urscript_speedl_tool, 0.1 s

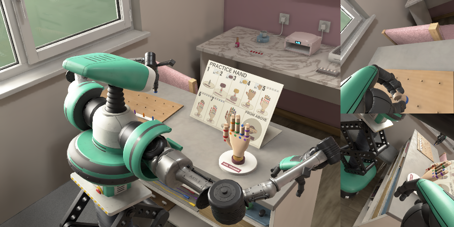R 337 862 913, 1 100 1, -70 0 71, 65, tips 15 7 124, 24 87 126, 7 87 125, -10 41 66, -21 39 60. L -119 886 1690, 0 100 1, 8 1 -100, 11, tips 15 -34 125, 23 -60 125, 6 -60 126, -10 -42 56, -22 -42 51. Base. Camera 1037, -3 52 85, 100 5 0

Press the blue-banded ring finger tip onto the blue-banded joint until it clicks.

speedl(in_tool([0.000, 0.000, 0.000, 0.00, 0.00, 0.00]), a=5) # right
rq_move(80) # right
set_thumb([0.000, 0.000, 0.000]) # right
set_index([0.000, 0.000, 0.000]) # right
set_middle([0.000, 0.000, 0.000]) # right
set_ring([0.000, 0.000, 0.000]) # right
set_little([0.000, 0.000, 0.000]) # right
speedl(in_tool([0.132, 0.175, -0.080, 0.04, 0.05, 0.36]), a=5) # left
rq_move(255) # left
set_thumb([0.000, 0.000, 0.000]) # left
set_index([0.000, 0.000, 0.000]) # left
set_middle([0.000, 0.000, 0.000]) # left
set_ring([0.000, 0.000, 0.000]) # left
set_little([0.000, 0.000, 0.000]) # left
set_base([0.000, 0.000, 0.00])
